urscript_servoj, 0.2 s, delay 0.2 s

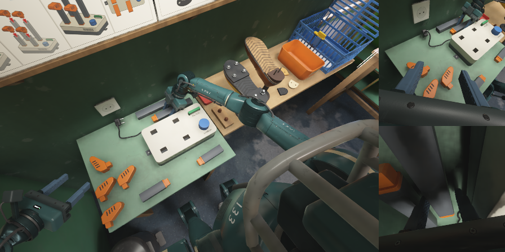R joints 70 -2 -68 29 -91 72 108, 604 33 21, -4 50 -86, -100 -7 0, 45. L joints 84 109 -81 114 -48 55 -52, 382 405 244, 55 -56 -61, -71 -70 0, 64. Torso joints 369. Base. Camera 169 149 797, 37 -21 -90, -45 -89 2
servoj([1.2247, -0.0381, -1.1808, 0.5020, -1.5817, 1.2576, 1.8921]) # right
rq_move(150) # right
servoj([1.4688, 1.9088, -1.4057, 1.9894, -0.8364, 0.9656, -0.9151]) # left
rq_move(107) # left
set_torso([0.369])
set_base([0.000, 0.000, 0.0000])

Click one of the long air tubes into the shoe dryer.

servoj([1.2238, -0.0352, -1.1830, 0.5098, -1.5844, 1.2550, 1.8964]) # right
rq_move(208) # right
set_base([0.000, 0.000, 0.0002])
